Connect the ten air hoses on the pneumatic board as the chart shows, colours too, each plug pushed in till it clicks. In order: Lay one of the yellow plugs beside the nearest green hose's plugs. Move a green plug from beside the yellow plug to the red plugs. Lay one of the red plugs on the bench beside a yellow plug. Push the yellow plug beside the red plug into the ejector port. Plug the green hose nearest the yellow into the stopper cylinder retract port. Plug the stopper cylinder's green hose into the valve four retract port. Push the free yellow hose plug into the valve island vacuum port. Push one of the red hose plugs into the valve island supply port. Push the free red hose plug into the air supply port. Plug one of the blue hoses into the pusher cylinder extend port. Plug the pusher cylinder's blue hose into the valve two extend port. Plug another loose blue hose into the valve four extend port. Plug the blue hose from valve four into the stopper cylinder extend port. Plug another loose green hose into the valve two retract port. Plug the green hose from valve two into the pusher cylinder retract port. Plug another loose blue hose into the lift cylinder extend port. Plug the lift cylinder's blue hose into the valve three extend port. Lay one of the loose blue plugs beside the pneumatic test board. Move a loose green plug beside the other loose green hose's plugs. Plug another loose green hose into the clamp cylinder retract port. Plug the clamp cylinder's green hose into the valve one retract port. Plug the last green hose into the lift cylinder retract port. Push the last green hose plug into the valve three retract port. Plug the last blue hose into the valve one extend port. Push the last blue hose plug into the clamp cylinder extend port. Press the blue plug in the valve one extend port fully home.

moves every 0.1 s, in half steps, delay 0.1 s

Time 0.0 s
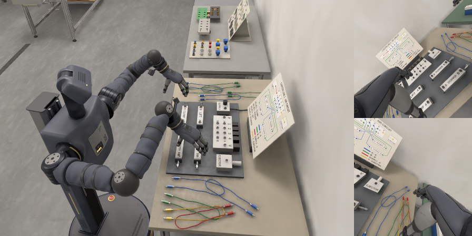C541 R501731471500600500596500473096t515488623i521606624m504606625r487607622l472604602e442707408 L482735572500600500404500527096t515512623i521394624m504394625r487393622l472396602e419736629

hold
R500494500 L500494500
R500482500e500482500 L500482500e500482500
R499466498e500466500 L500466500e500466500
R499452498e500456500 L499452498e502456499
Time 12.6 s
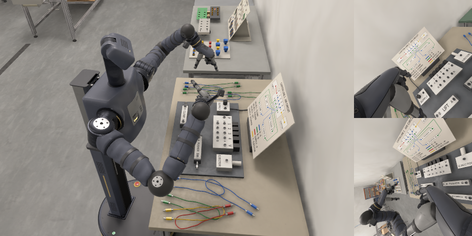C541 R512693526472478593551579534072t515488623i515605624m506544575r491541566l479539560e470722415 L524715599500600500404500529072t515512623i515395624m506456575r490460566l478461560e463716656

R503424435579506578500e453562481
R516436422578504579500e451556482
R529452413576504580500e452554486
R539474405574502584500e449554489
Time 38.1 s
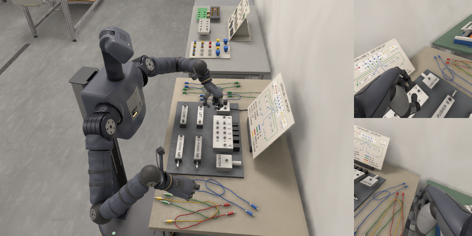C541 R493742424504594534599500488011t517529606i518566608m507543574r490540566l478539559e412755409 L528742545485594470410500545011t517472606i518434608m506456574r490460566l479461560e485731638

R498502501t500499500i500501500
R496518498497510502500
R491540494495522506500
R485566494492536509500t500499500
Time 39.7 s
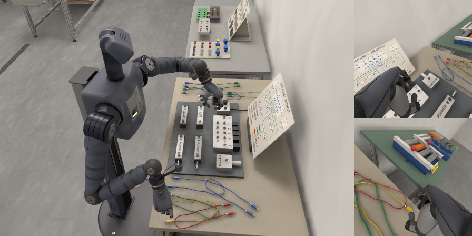C541 R476787433515597520518517403013t517527606i518567608m507543574r490540566l478539559e393775444 L528742545485594470410500545011t517472606i518434608m506456574r490460566l479461560e485731638

R453518581498558484500
R458534574496550485500
R466552561495540486500e444482575
R481556537497526492500e457484543
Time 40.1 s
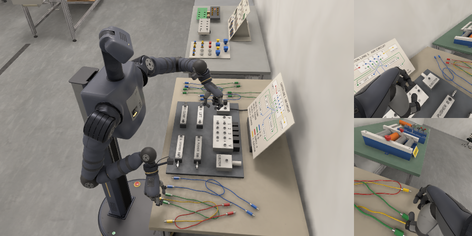C541 R466794451534594507476516404013t517527606i518567608m507543574r490540566l478539559e383776467 L528742545485594470410500545011t517472606i518434608m506456574r490460566l479461560e485731638

R492548516499512496500e476490518
R498528504
R500510500
hold
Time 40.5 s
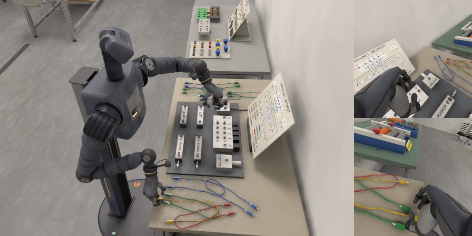C541 R464802454537593503468516407013t517527606i518567608m507543574r490540566l478539559e376773473 L528742545485594470410500545011t517472606i518434608m506456574r490460566l479461560e485731638

hold
hold
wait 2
R509516496500502500500
R517532492
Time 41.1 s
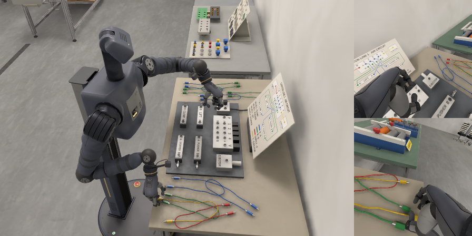C541 R464802454537593503468516407013t517527606i518567608m507543574r490540566l478539559e376773473 L528742545485594470410500545011t517472606i518434608m506456574r490460566l479461560e485731638

R514534495
R503528498
R496518491e494498482
R492506483e495498466
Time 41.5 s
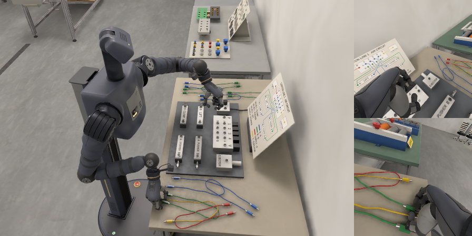C541 R467809453537593503467516407013t517527606i518567608m507543574r490540566l478539559e378774473 L529742545485594470410500545011t517472606i518434608m506456574r490460566l479461560e485731638

R496504488492500503500e503500470
R499506496486500505500e510502480
hold
hold
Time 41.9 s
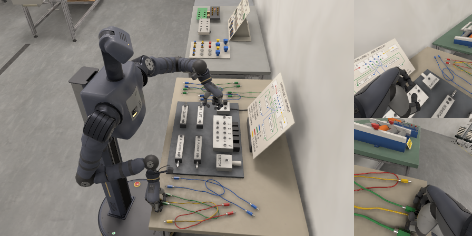C541 R466810451536593499467512406012t517527606i518566607m507543574r490540566l478539559e378774467 L528742545485594470410500545011t517472606i518434608m506456574r490460566l479461560e485731638

hold
Rt500505501i500496501
R500502500
Rt500504500i500496500
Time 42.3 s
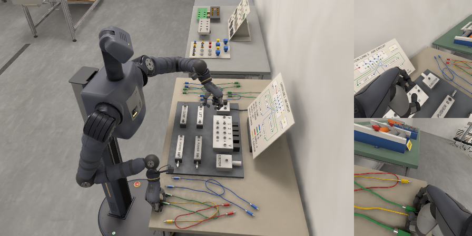C541 R466810451535594497467509406011t518528606i518565607m507543574r490540566l478539559e378774467 L528742545485594470410500545011t517472606i518434608m506456574r490460566l479461560e485731638

Rt500498500i501495500
Ri501495500
Ri500495500
Ri500495500
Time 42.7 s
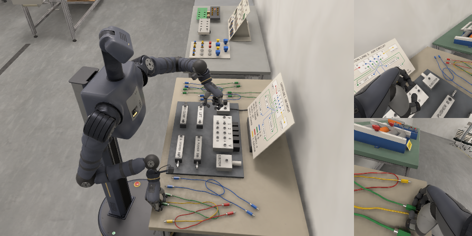C541 R466810451535594497467509406006t518530606i519559608m507543574r490540566l478539559e378774467 L528742545485594470410500545011t517472606i518434608m506456574r490460566l479461560e485731638

Ri500495500
Ri500495500
Rt500502500i501498499
Rt500507498i501495497m500500498r500500498l501500498
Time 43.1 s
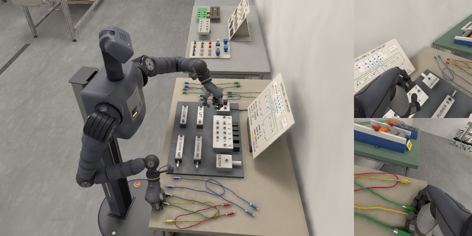C541 R466810451535594497467509406005t518528606i519554608m507543574r490540566l478539559e378774467 L528742545485594470410500545011t517472606i518434608m506456574r490460566l479461560e485731638

Rt500510497i502492495m500500497r500500497
R500498500t500510496m500500497r500500497l501500497
R500492500i502490494m500500497r500500497
R500480500t500509495i501489494m500500497r500500497l501500497
